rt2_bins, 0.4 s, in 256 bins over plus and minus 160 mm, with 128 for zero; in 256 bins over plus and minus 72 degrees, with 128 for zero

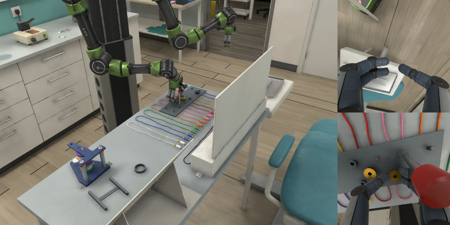R 328 174 33, 0 0 -100, 26 -97 0, 18, tips 0 -17 144, 12 19 146, -12 18 146. L 163 709 181, 0 0 -100, -60 80 -1, 17, tips 0 18 130, 12 -17 131, -12 -16 130. Base. Camera 1532 -634 909, -71 44 -55, 55 84 -3

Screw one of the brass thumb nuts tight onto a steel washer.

0 144 96 180 128 128 122 249 128 128 128 128 127 128 128 127 128 128 128 128 128 128 128 220 128 128 128 128 128 128 128 128 128 128 128 128
